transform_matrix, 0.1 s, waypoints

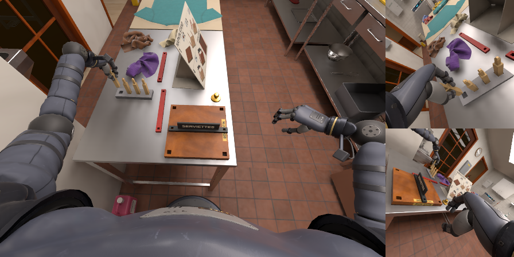R 449 -298 173, 25 33 -91, 55 73 42, 34, tips 15 22 125, 24 71 126, 6 72 125, -10 40 66, -21 39 60. L 694 451 131, 0 0 -100, -100 2 0, 9, tips 14 -33 124, 23 -54 125, 7 -61 125, -10 -43 57, -22 -42 51. Base. Head 5 60. Camera 117 6 675, 50 4 -87, 9 -100 0
right matrix: -0.799 0.545 0.254 0.449 0.602 0.726 0.333 -0.298 -0.003 0.419 -0.908 0.173; gripper: 0.034; thumb: 0.015 0.022 0.125; index: 0.024 0.071 0.126; middle: 0.006 0.072 0.125; ring: -0.010 0.040 0.066; little: -0.021 0.039 0.060
left matrix: -0.025 -1.000 -0.001 0.694 -1.000 0.025 -0.001 0.451 0.001 0.001 -1.000 0.131; gripper: 0.009; thumb: 0.014 -0.033 0.124; index: 0.023 -0.054 0.125; middle: 0.007 -0.061 0.125; ring: -0.010 -0.043 0.057; little: -0.022 -0.042 0.051
base: 0.000 0.000 0.000
head: 0.087 1.047

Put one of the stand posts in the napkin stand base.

right matrix: -0.800 0.542 0.259 0.450 0.600 0.732 0.322 -0.298 -0.015 0.412 -0.911 0.173; gripper: 0.035; thumb: 0.015 0.022 0.124; index: 0.024 0.072 0.125; ring: -0.010 0.040 0.065
left matrix: -0.019 -1.000 -0.007 0.694 -1.000 0.019 -0.001 0.451 0.001 0.007 -1.000 0.131; gripper: 0.000; thumb: 0.014 -0.042 0.122; index: 0.023 -0.053 0.124; middle: 0.006 -0.054 0.123; little: -0.021 -0.042 0.051
base: 0.000 0.000 0.001
head: 0.104 1.040
